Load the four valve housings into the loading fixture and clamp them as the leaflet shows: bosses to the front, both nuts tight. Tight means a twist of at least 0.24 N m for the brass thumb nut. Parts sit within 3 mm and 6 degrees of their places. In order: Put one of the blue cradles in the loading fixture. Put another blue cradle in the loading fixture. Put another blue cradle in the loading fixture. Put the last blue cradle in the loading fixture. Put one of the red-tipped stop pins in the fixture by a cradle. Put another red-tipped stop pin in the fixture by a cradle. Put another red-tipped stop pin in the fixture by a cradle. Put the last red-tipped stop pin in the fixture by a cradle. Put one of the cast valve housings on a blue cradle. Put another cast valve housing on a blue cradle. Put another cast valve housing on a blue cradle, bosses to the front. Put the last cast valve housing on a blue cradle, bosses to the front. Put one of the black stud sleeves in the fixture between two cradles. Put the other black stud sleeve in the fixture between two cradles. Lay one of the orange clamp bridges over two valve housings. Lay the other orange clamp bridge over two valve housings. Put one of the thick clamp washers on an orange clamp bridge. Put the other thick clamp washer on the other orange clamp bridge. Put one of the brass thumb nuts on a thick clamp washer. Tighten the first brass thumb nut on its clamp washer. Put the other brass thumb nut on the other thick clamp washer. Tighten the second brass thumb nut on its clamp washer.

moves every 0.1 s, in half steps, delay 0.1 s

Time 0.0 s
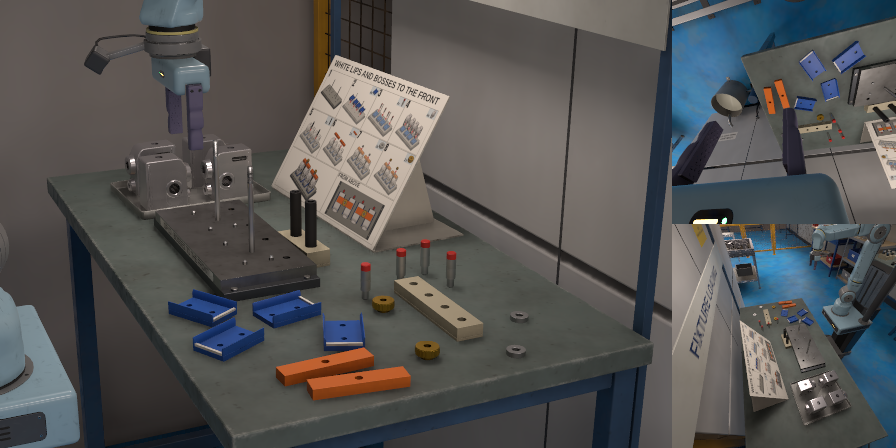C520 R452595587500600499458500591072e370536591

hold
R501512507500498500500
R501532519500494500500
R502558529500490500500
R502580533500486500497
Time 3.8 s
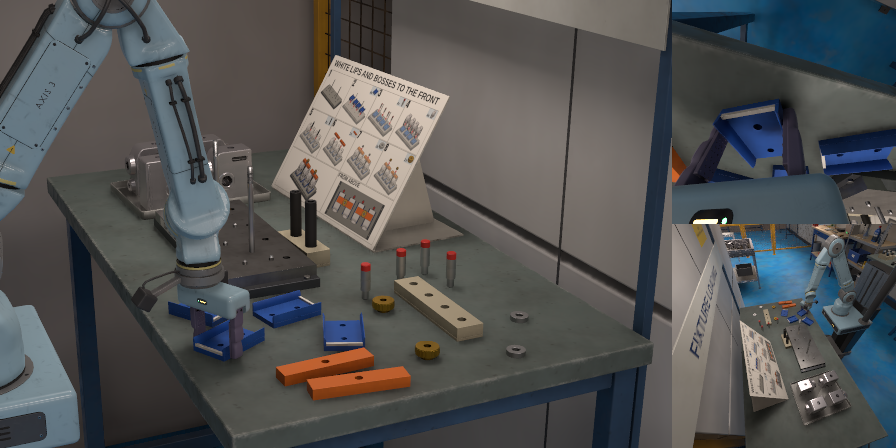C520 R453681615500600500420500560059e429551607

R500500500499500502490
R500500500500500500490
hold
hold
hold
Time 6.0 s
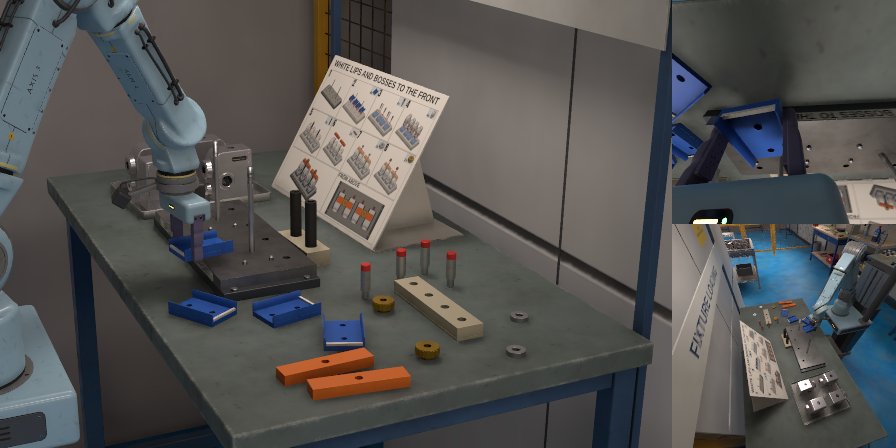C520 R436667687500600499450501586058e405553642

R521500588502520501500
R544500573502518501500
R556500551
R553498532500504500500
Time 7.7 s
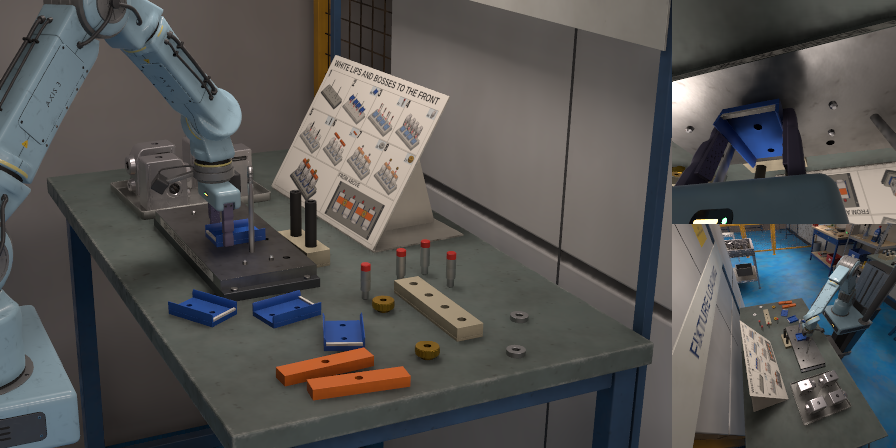C520 R448671701501600499458501591058e411564653

R500512500
hold
hold
hold
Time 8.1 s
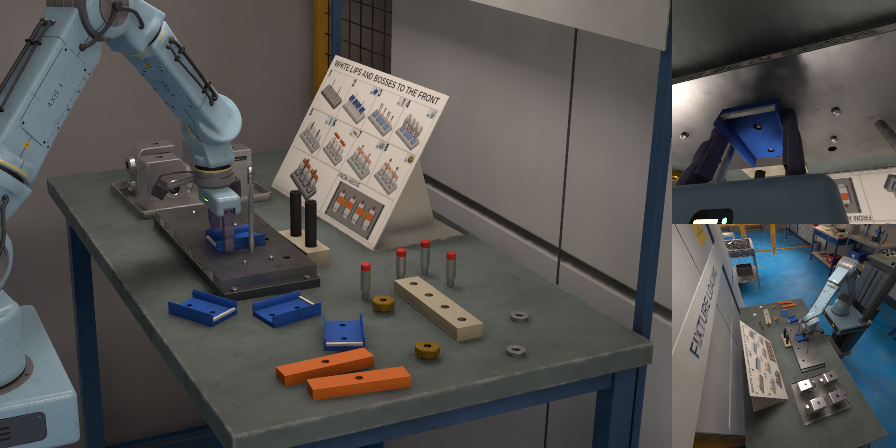C520 R448673701501600499458501591058e412565654

R500500500500500500510
R500500500500500500507
hold
R500500500
hold
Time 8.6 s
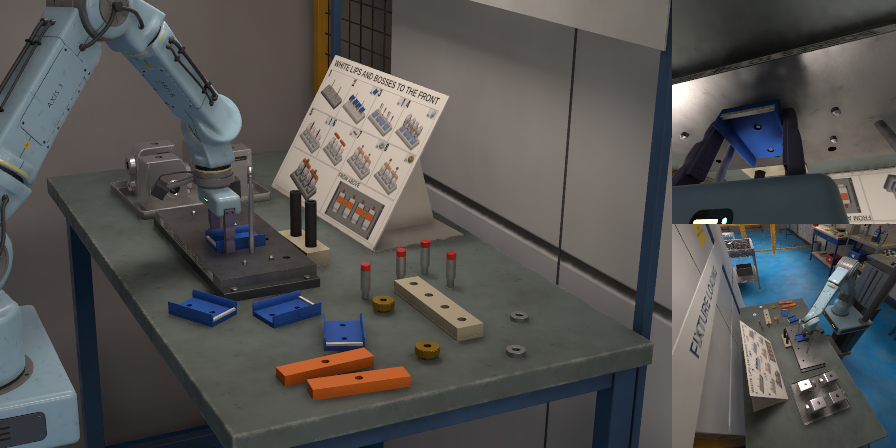C520 R448673701501600499458501591066e412565654

hold
R494476499
R485454494500500500503
R474446469500498500500
R475456442500494500500
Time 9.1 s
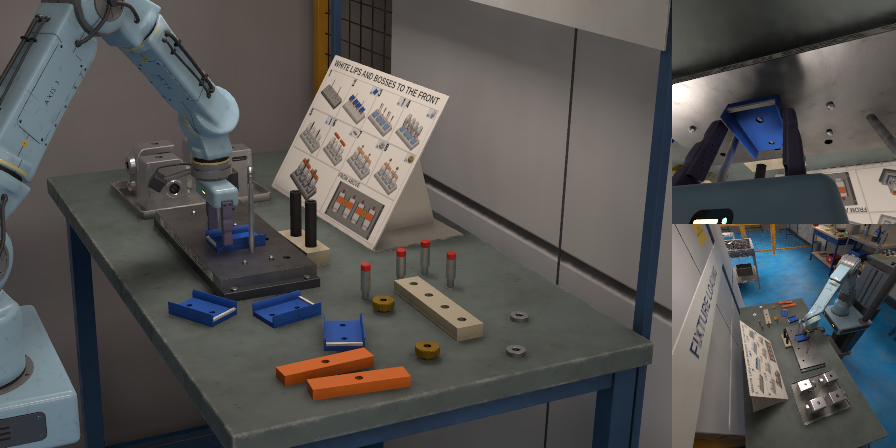C520 R446666700501600499458501591069e408559649

R500476419501488498500
R529498408502480497500
R546510407502474497500
R551510410503472495500
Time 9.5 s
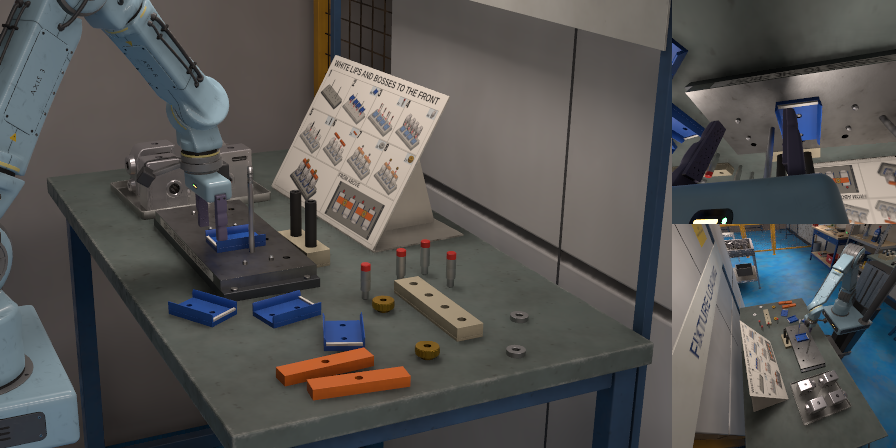C520 R449663680503600501446501584069e410552637

R556510414503468495500
R556510417505466496500
R558510418506464494500
R558508418506464494500
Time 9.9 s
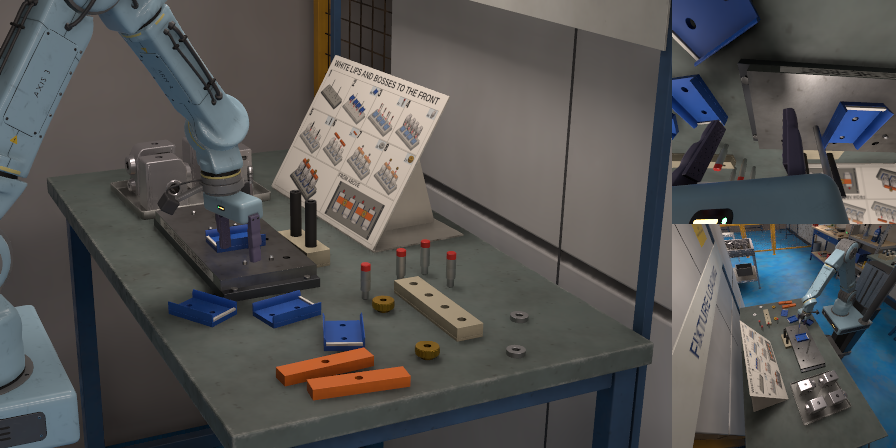C520 R460665664505600505429500570069e418551625

R559508421506462494500
R558510423507460495500
R558510423506460497500
R560510423506460497500
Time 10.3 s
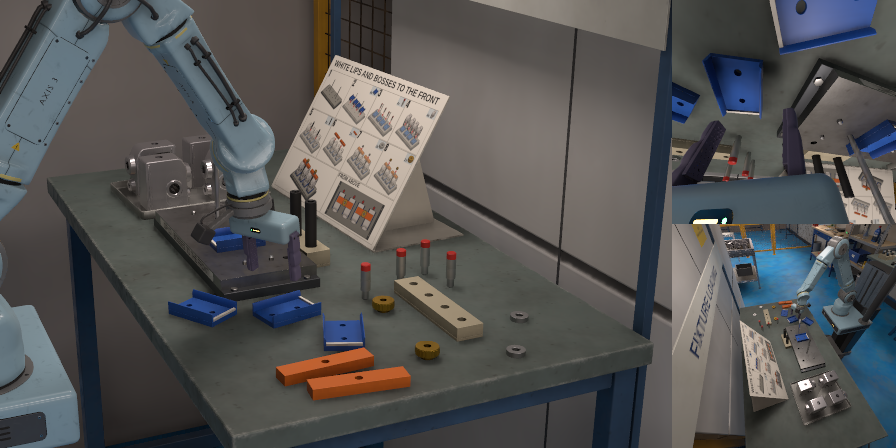C520 R474667645506599513410500543069e428552610

R559510425508460498500
R560510423508460498500
R559508425508462498500
R554508429507464499500
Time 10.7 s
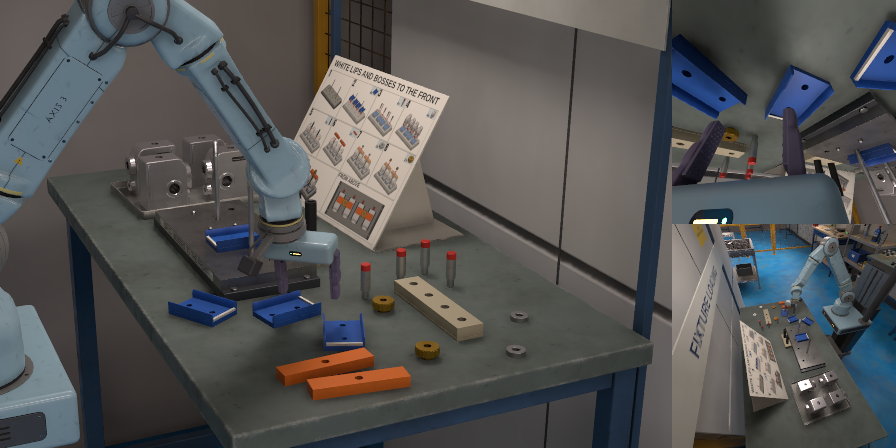C520 R485668631504598519402500518069e438557591

R546508439507472499500
R538506450504480500500
R525504468503486499500
R516502479503492499500
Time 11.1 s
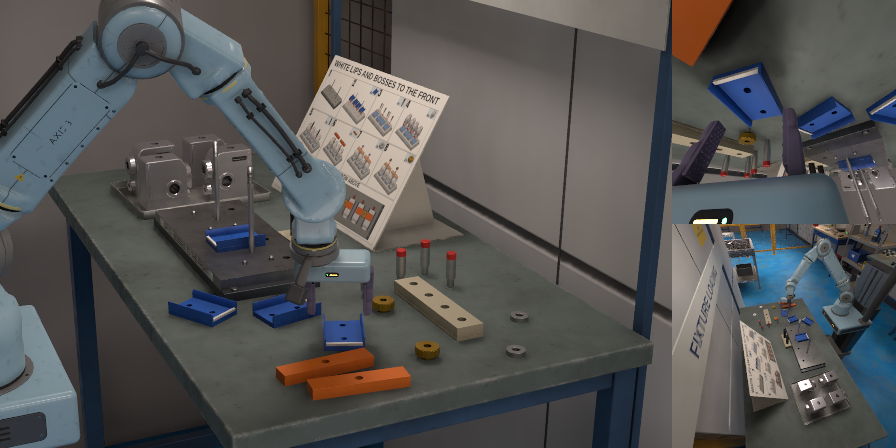C520 R495670618500597524400500499069e444562580

R508502491500496500500
hold
hold
hold
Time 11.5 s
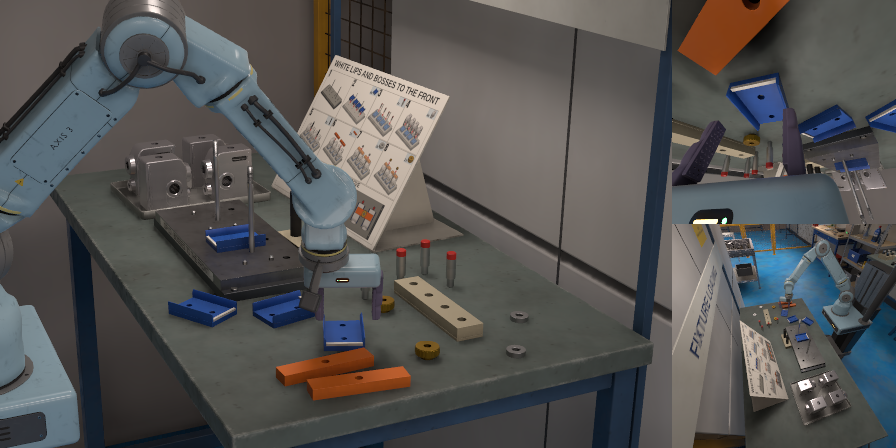C520 R496670617499597524400500496069e444563579

R497514498
R495530497
R497536498
R498532499
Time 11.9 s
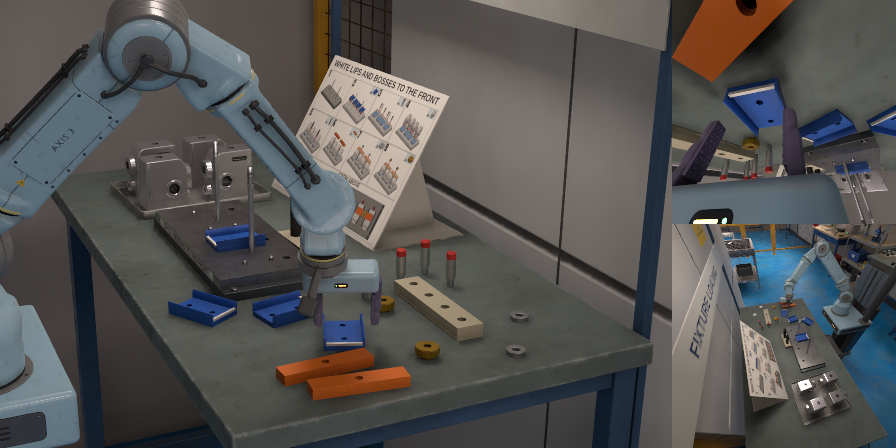C520 R496674616499597524400500496069e447565578

R500526500
R500520500
R503514499
R504508500
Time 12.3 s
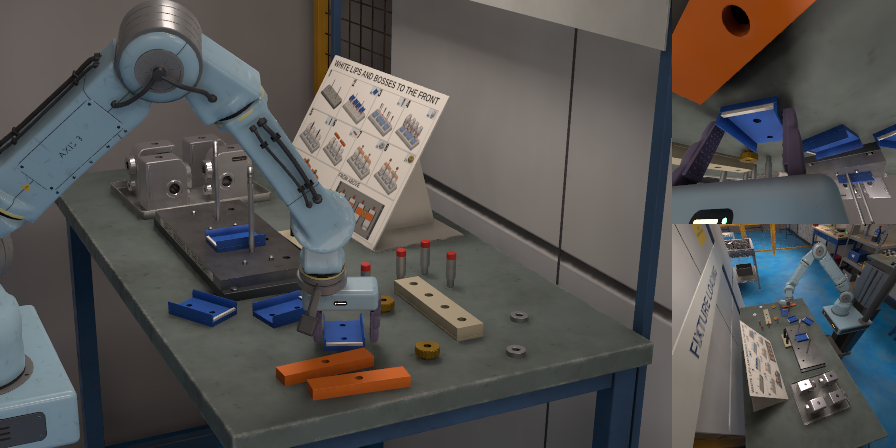C520 R496680616499597524400500496069e449568578

hold
hold
R500500500500500500460
R500500500500500500460
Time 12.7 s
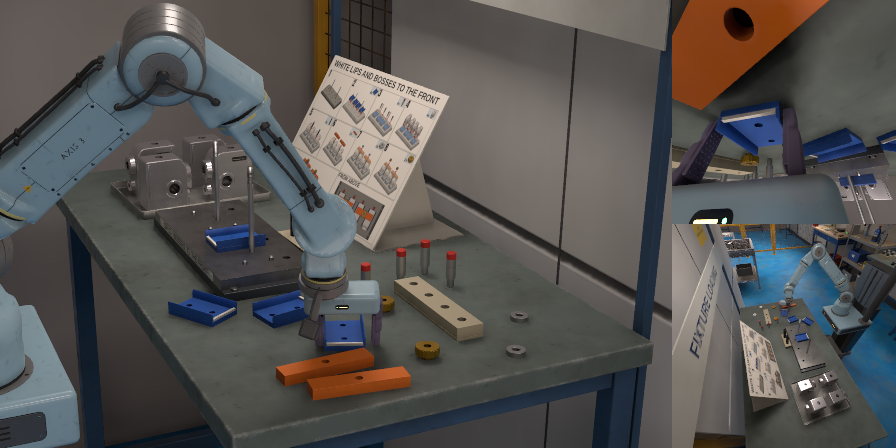C520 R496680616499597524400500496069e450568578

R500500500500500500460
hold
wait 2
R500500500500500500460
R500500500500500500490
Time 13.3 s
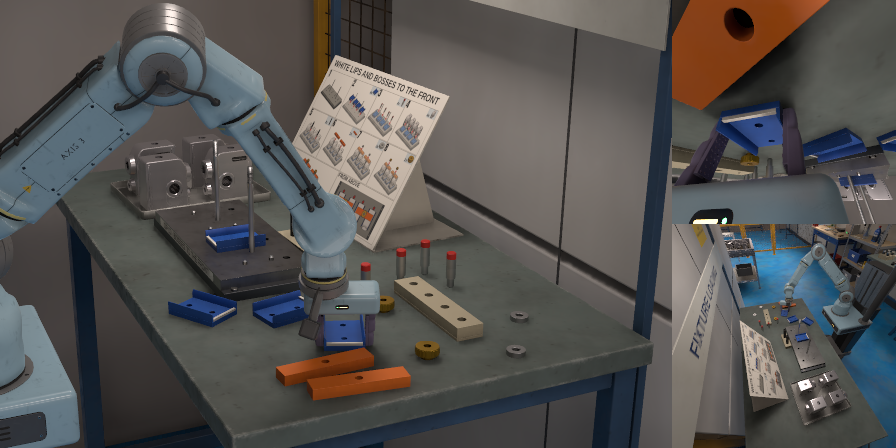C520 R496680616499597524400500496059e450568578

R500500500500500500490
R500500500500500500490
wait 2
R496478502
R492456509500504500500
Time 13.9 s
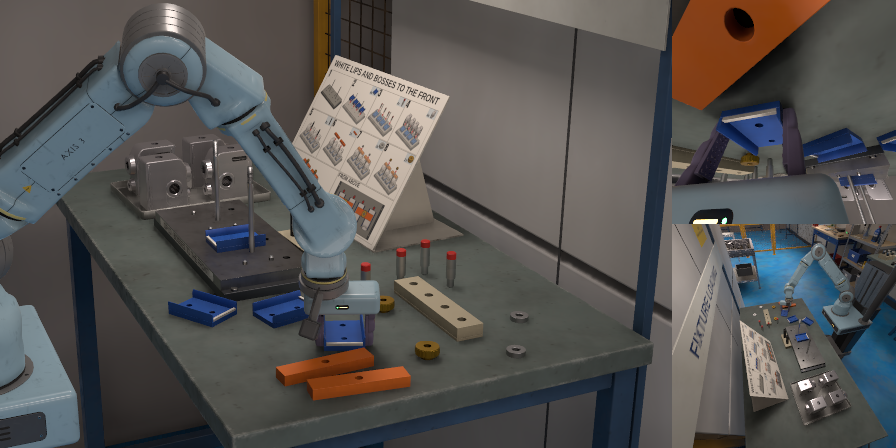C520 R496680616499597524400500496058e449567578

R481446533500512500500
R468452556500520500500
R458468573500530500500
R454484577500536500500
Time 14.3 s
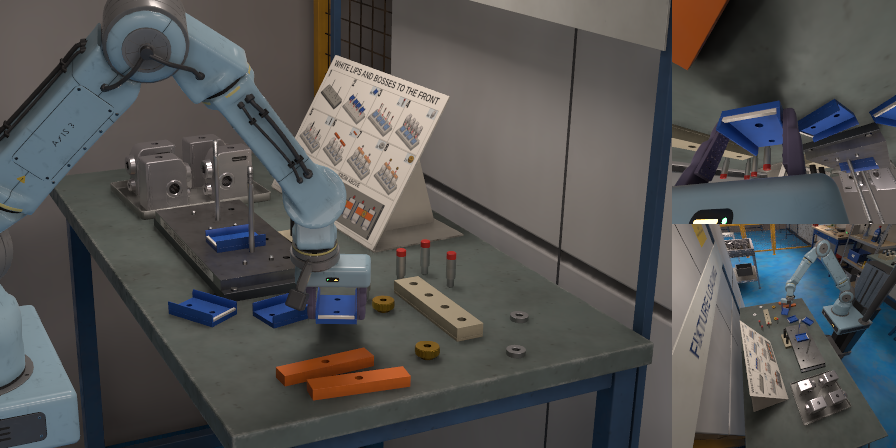C520 R491669625502597524400500507058e441559587

R455494578500542500500
R456496576501544498500
R456496574501546498500
R457496572500546500500
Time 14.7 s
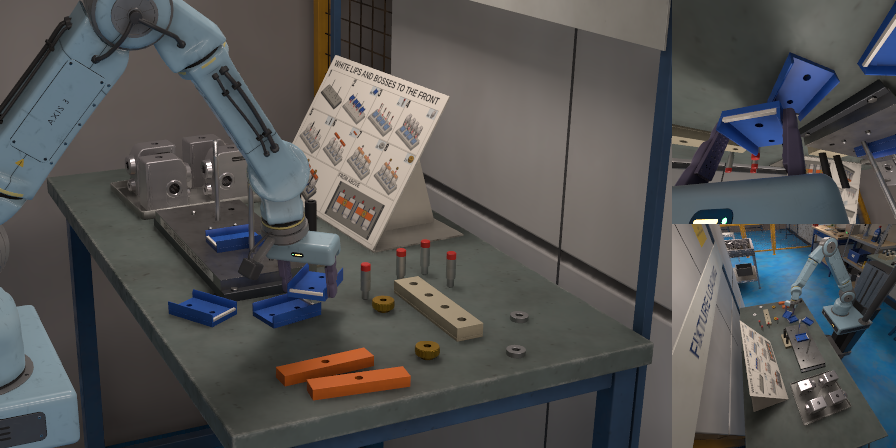C520 R481668641510597523408500538058e433554603

R457494572500546500500
R457496572500546500500e456492574
R456496574500546500500e459496569
R456498574500546500500e456498569
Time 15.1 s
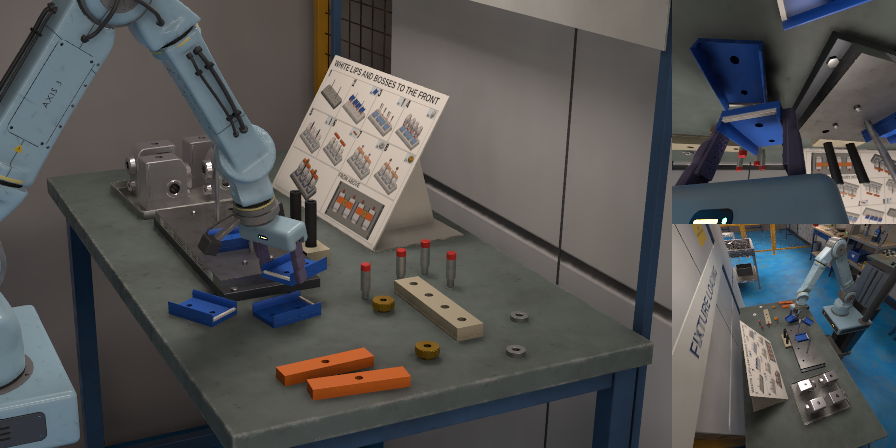C520 R471667658517597517429500570058e424552619

R455496575500542500500
R457496572500538500500
R463496562500530500500
R469498551500522500500
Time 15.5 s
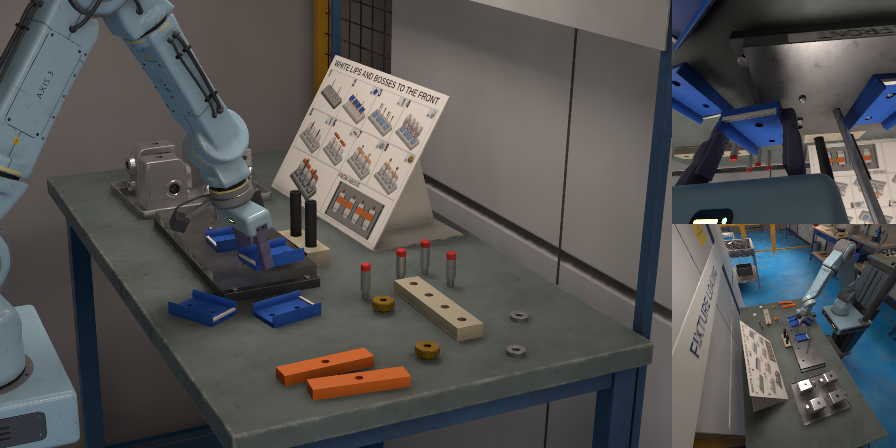C520 R463667672521597512449501586058e413552634

R479500537502514501500
R486500524502508501500
R493500512
hold
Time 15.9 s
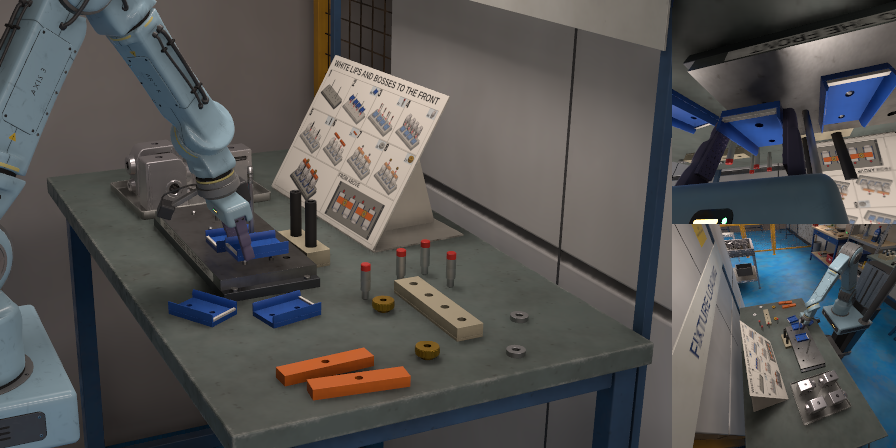C520 R458667679522597510458500591058e409553639

hold
hold
R498508499
R500516500
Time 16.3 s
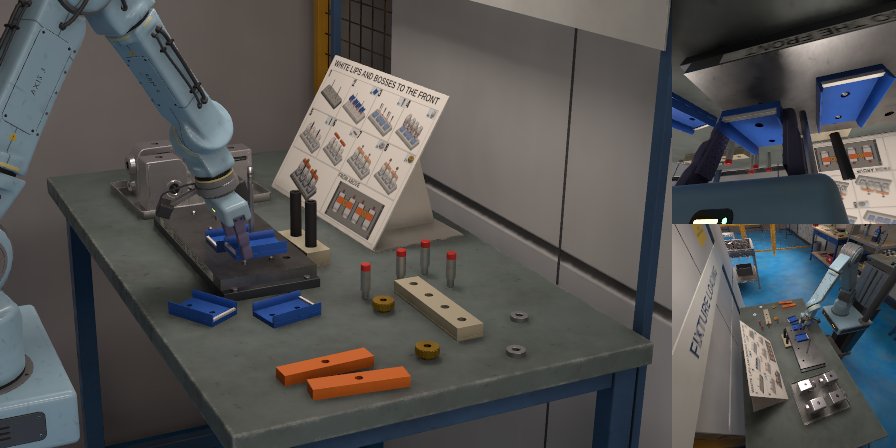C520 R458667679522597510457500590058e409553639

R500518500
R500518500
R500514500
R500510500
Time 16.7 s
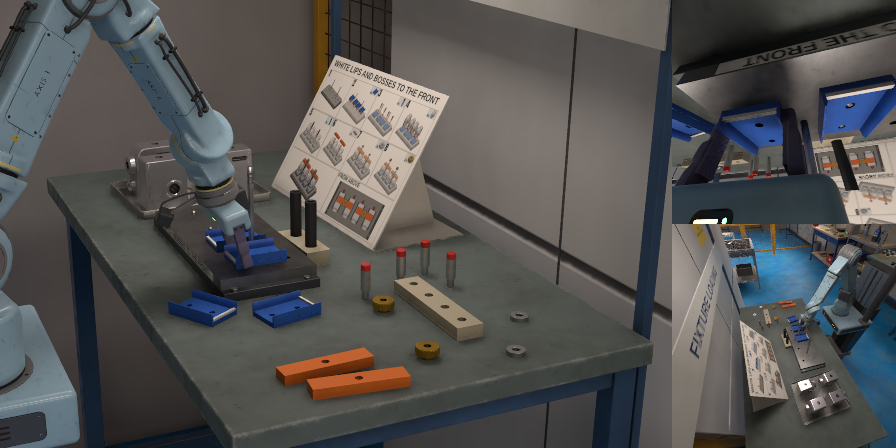C520 R458671680522597510457500590058e411555641

R500506500
hold
hold
hold
R500502500500500500510
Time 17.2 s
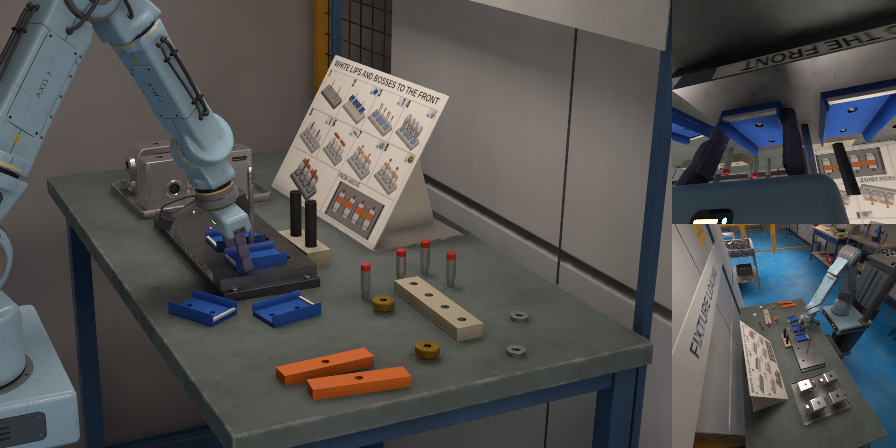C520 R458672680522597510457500591058e411556642

R500502500500500500507
R500500500
hold
hold
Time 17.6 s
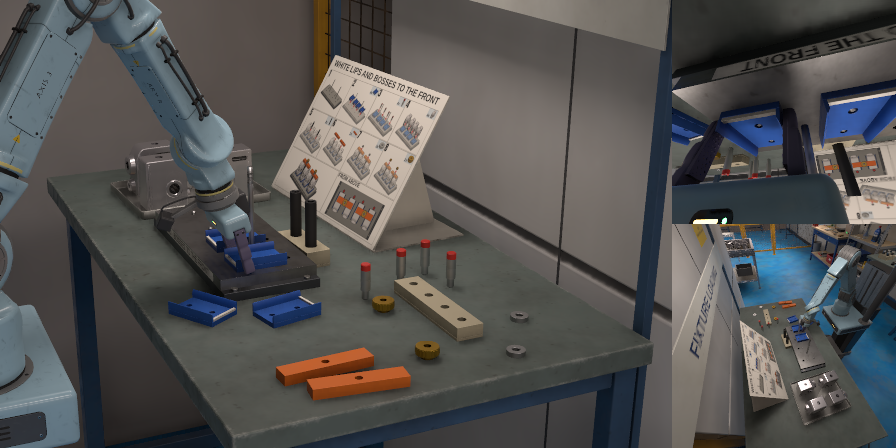C520 R458672680522597510457500591066e411556642

hold
R499480502
R499458502
R502440497499500502500
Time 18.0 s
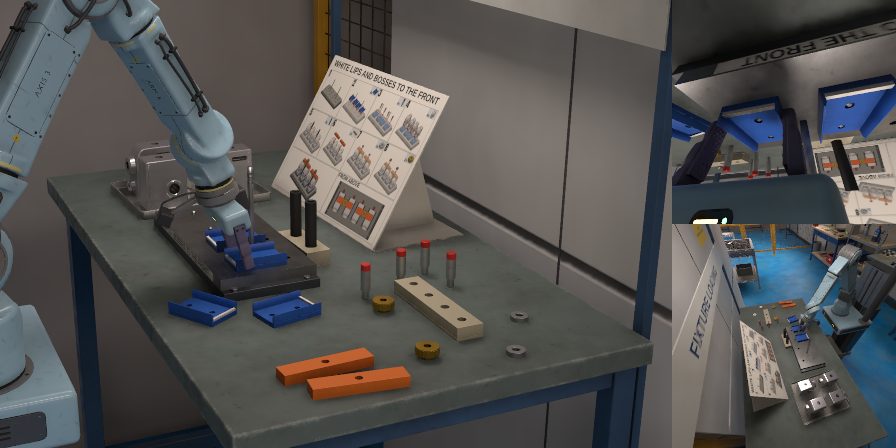C520 R458667680522597510458500591066e409554640

R511440488498498503503
R533466466496492507500
R555498444493488512500
R564520435491484516500
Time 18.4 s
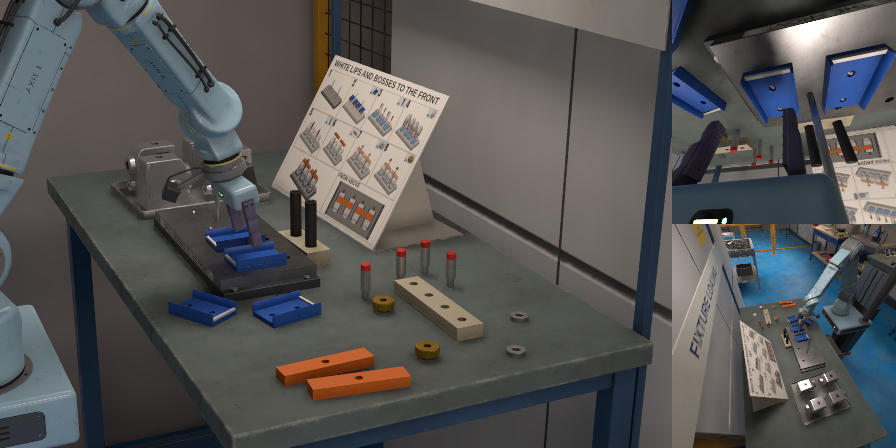C520 R465660673516598508453501588069e413551631

R560526435490482517500
R554530441491484516500
R551534446492486514500
R541530457494490510500
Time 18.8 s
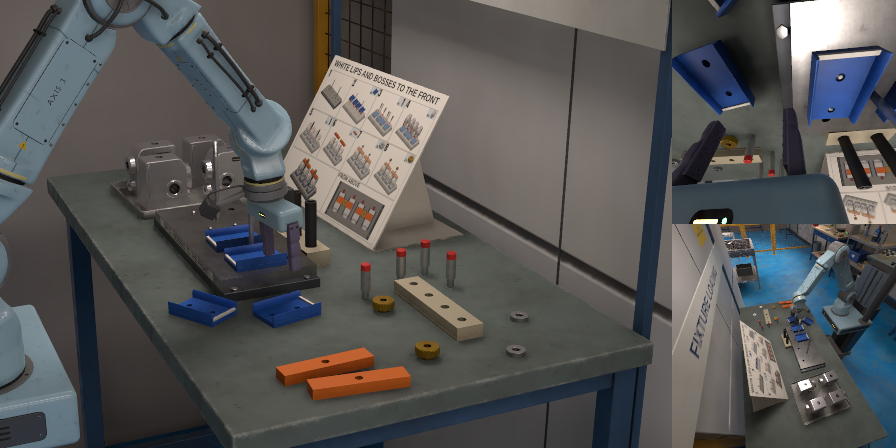C520 R477666660503600503443500582069e428556626

R534524464494494506500
R523516476496496502500
R513510485
R507504492
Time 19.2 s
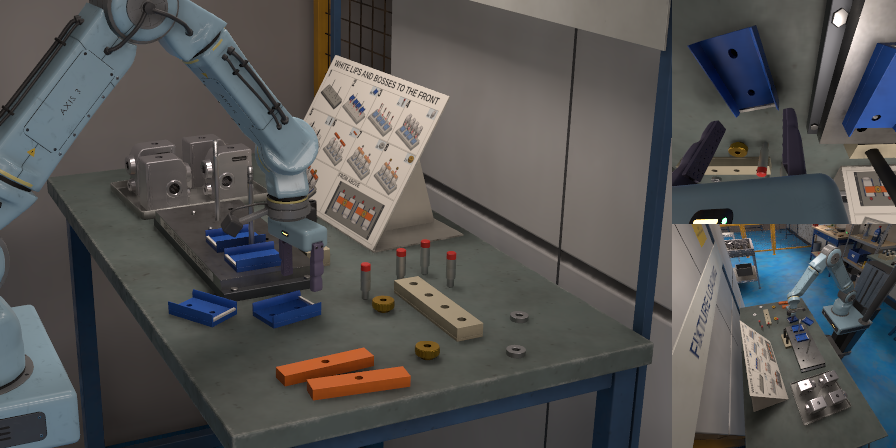C520 R482670654500600500440500580069e434560625

R503502499500500500500
hold
R500500500
R498502499
R496516495
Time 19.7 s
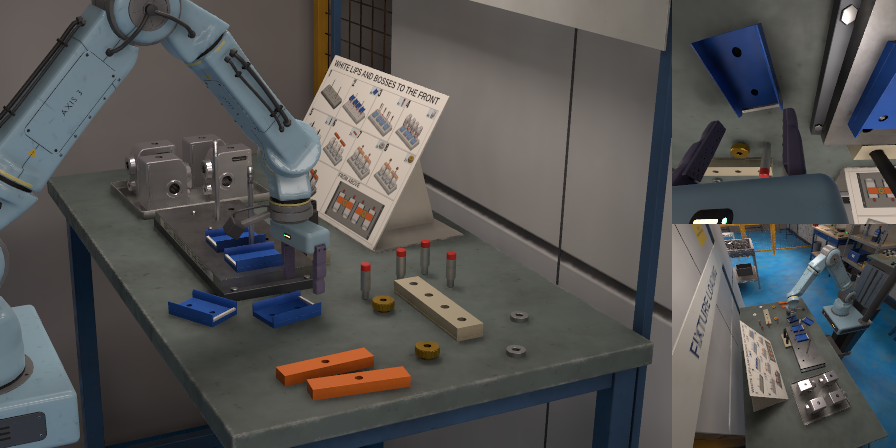C520 R483671654500600500440500580069e434560625

R493530492
R497536494
R499532497
R500526500
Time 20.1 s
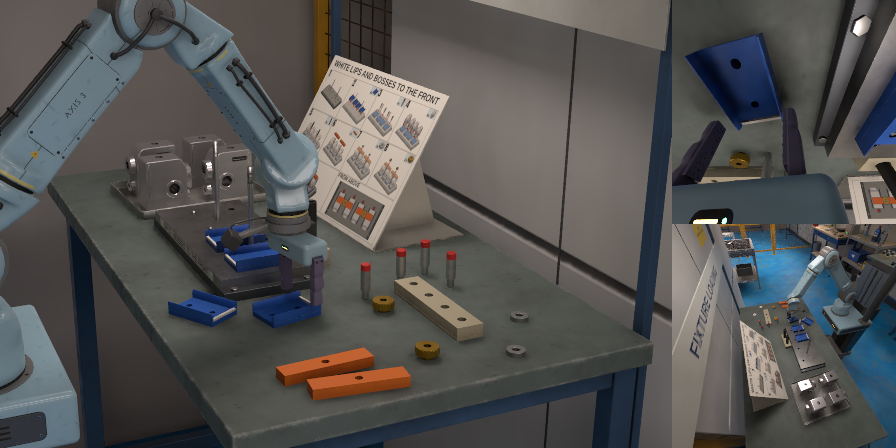C520 R482678653500600500440500580069e437563626

R500520500
R501514498
R504508498
R502502497
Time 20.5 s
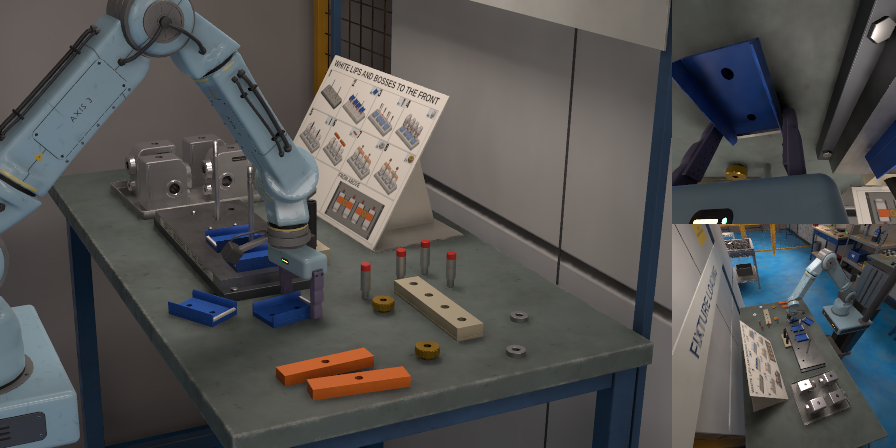C520 R482681652500600500440500580069e439565627

R501500498
hold
R500500500499500502460
R500500500499500502460
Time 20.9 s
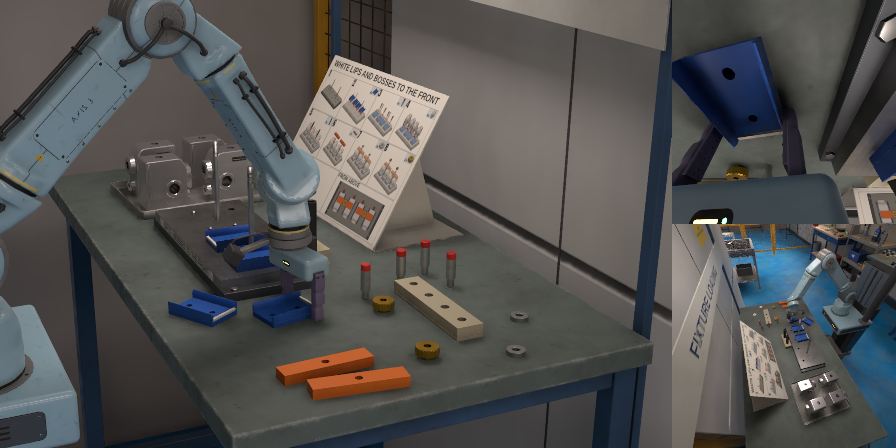C520 R482681652499600500440500580066e439565626

R500500500500500500460
R500500500500500500460
R500500500500500500490
R500500500500500500490
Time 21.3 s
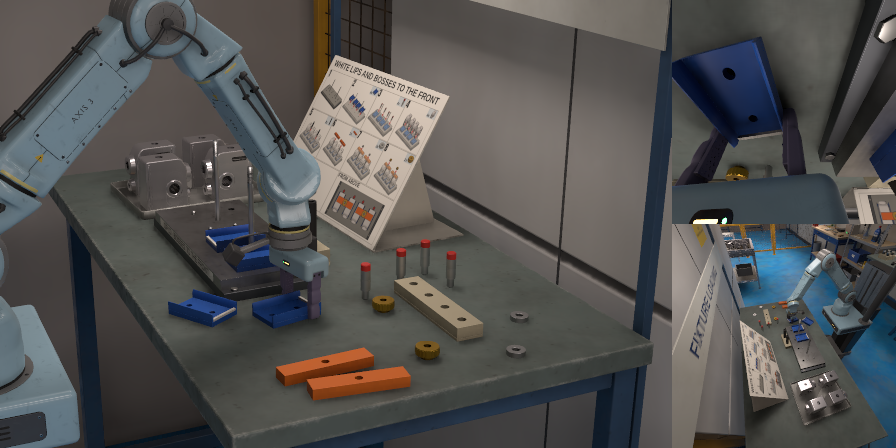C520 R482681652499600500440500580058e439565627

R500500500500500500490
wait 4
R496478502500498500500
R490454506500494500500
R471438515500484500500
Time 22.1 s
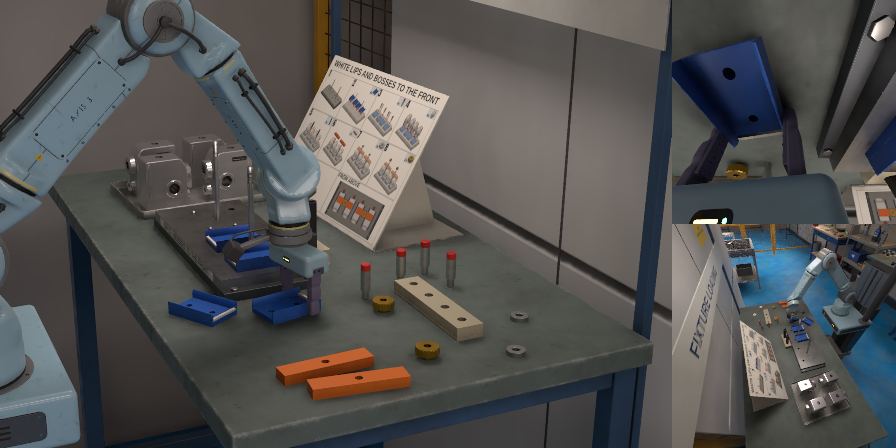C520 R481676653500600500438500579058e436562625

R452438528500470500500
R439444534500458500500
R433450538500450500500
R435458537500446500500
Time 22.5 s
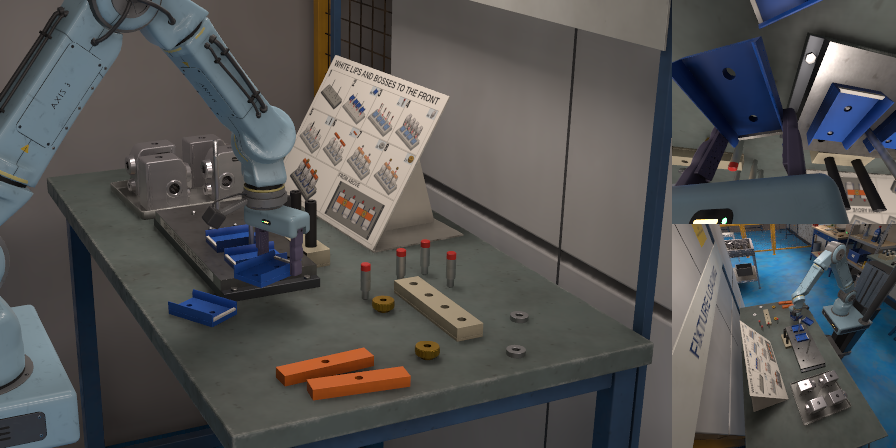C520 R469664659500600500418500558058e425554623

R437458538499444502500
R438456536499440502500
R441456535500440500500
R443456535500438500500
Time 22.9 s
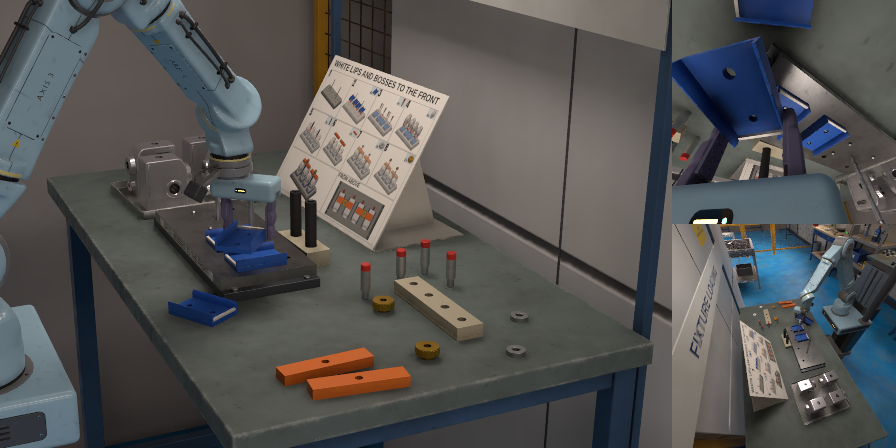C520 R454653668500600500401500511058e417548621

R445458536500436500500
R447468537499434502500
R446480538499430502500
R450498539500428500500
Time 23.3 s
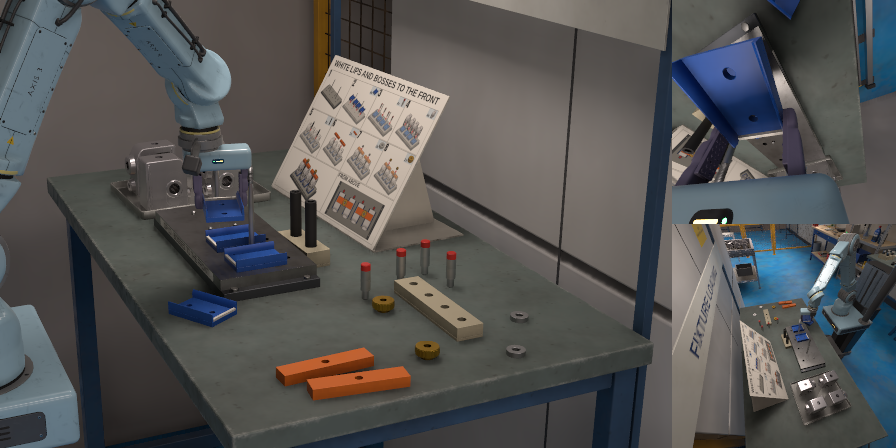C520 R443647677500600499408499460058e412546619

R453512538500424500500
R458522538500424500500
R459524539500424500500
R463526541500422500500
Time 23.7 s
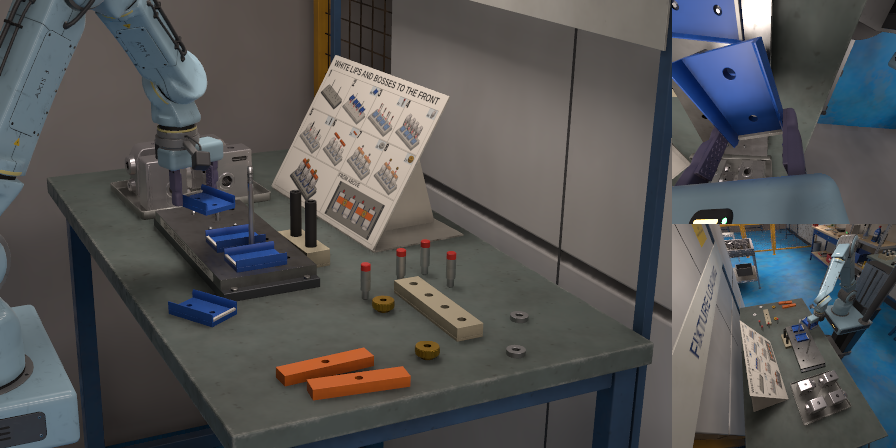C520 R434651684500600499439499421058e414548624

R470526540499420502500
R479524541499420502500
R489524544502418501500
R502524545502420501500
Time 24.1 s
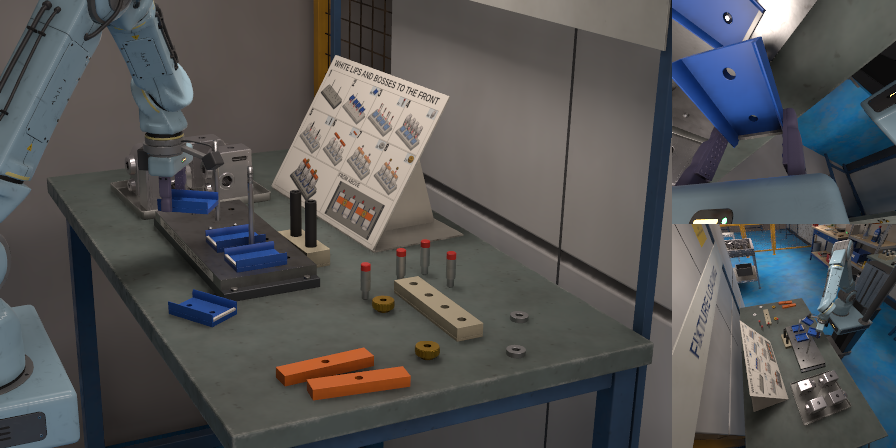C520 R429657693500600499496499400058e421554630

R519524543500424500500
R542524543500440500500
R558524540500458500500
R560524532500478500500
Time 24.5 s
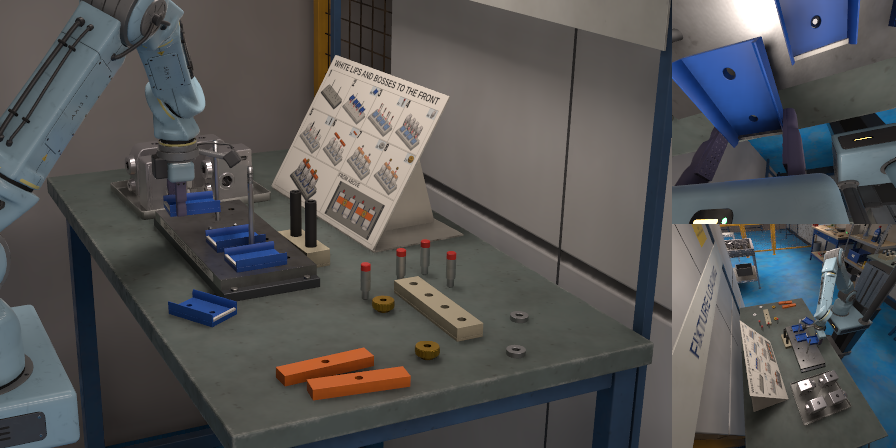C520 R437662702500600499540499408058e431563636

R552524525
R535520515
R520516509
R509508505
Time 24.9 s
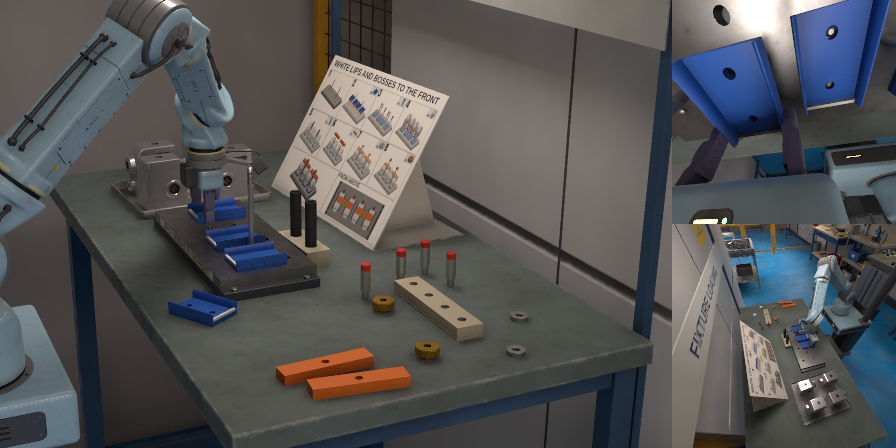C520 R446667706500600499543499410058e436569639

hold
hold
hold
R500508500
R501516498
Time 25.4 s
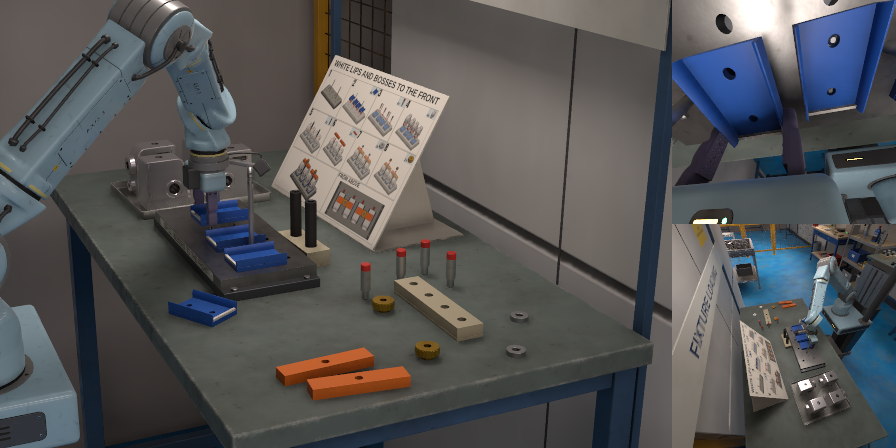C520 R446668706500600499543499410058e436570640

R501518498
R500516500
R499514502
R500512500
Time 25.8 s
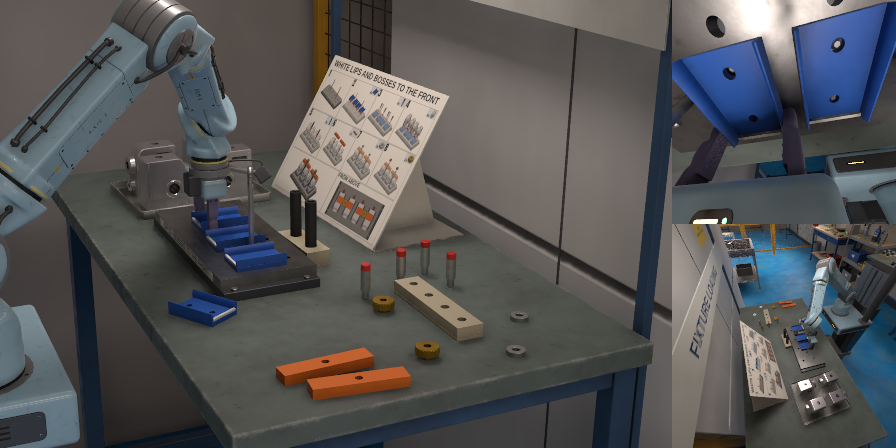C520 R446671706500600499543499410058e437572641

hold
hold
hold
R500500500498500499510
R500500500498500499507
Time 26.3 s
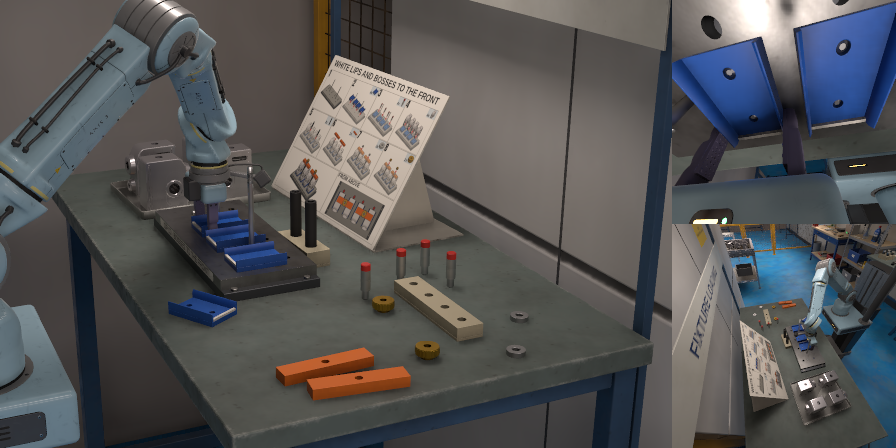C520 R446672706500600499543499410059e437572641

hold
hold
hold
hold
R499478497
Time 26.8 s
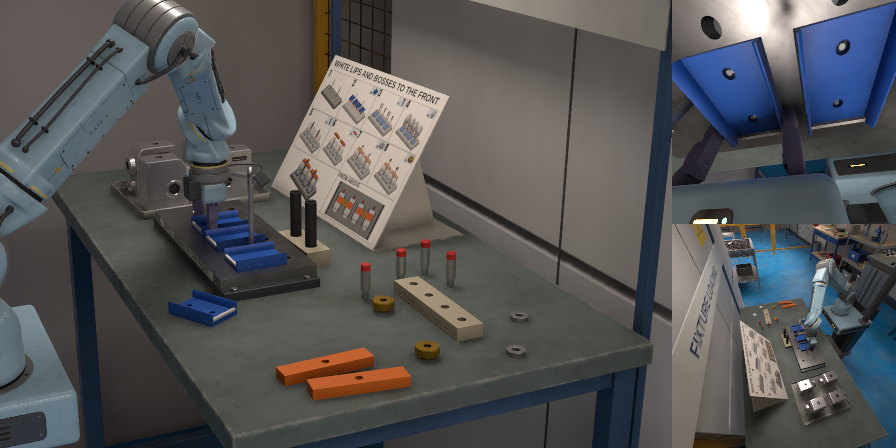C520 R446672706500600499543498410066e437572641

R501454494
R502432485500502500500
R503424474499506502503
R503418458500512500500
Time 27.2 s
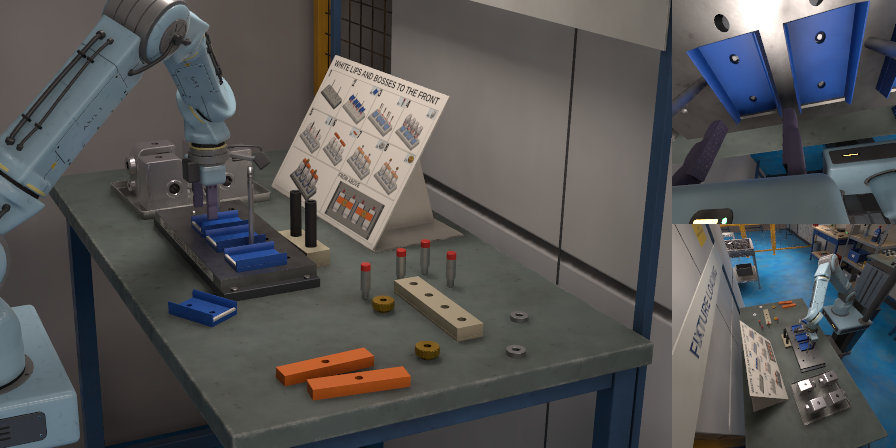C520 R446657702500600498540499408069e433565635

R502424444500518500500
R502446428500526500500
R505474415500532500500
R505502411500538500500
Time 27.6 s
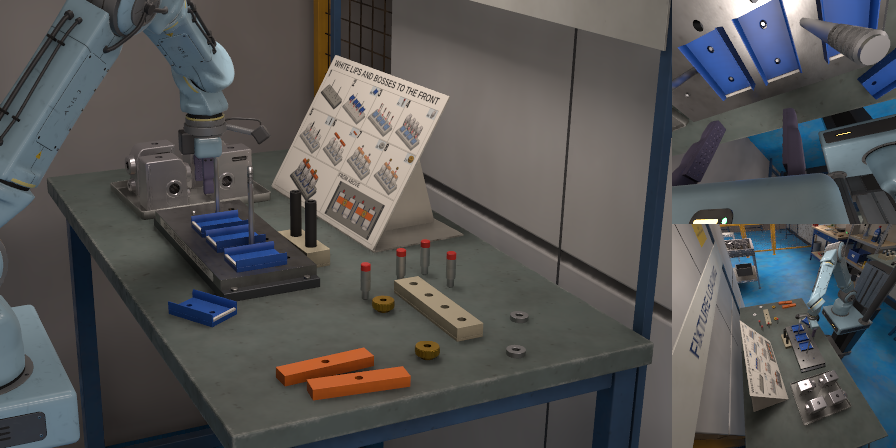C520 R447647686500600499521499402069e426554621

R505522411500542500500
R506534413500544500500
R506536416500542500500
R505538415502542501500
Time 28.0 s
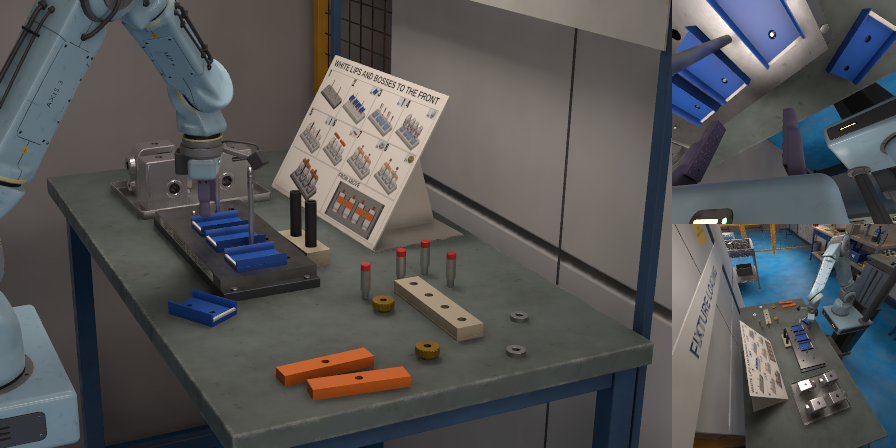C520 R448654667500600499489499401069e422549613

R506538413502542501500
R505538411500542500500
R505536415498538499500
R504538417500534500500
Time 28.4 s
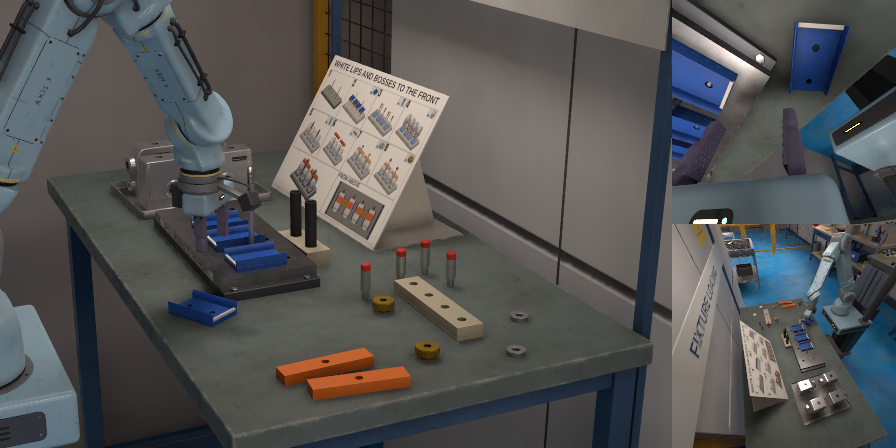C520 R449662648500600500460500409069e421547607

R503538421500530500500
R504534433500522500500
R504526449500516500500
R502520464500510500500
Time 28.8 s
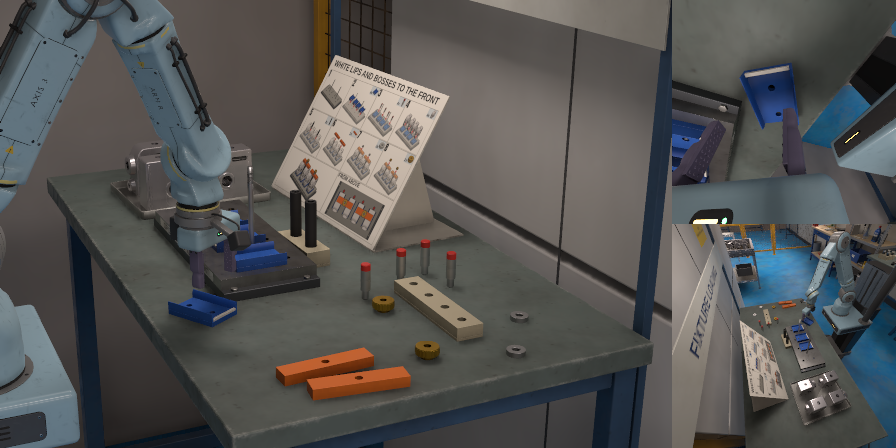C520 R450669636499600500446500416069e423547603

R501512478498506499500
R501506489
hold
hold
